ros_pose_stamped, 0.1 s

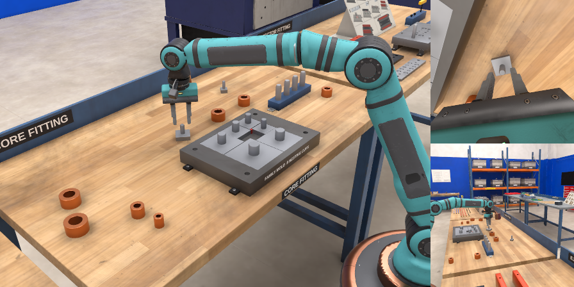R 804 327 925, 0 0 -100, 69 72 0, 35. Camera -150 1231 1619, 57 -64 -51, -75 -66 -2
pose: {position: {x: 0.8037, y: 0.3268, z: 0.9254}, orientation: {x: 0.372, y: 0.928, z: -0.002, w: 0.000}}
gripper: {position: 0.0350}

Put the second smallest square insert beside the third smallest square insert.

pose: {position: {x: 0.8045, y: 0.3264, z: 0.8997}, orientation: {x: 0.370, y: 0.929, z: -0.003, w: 0.000}}
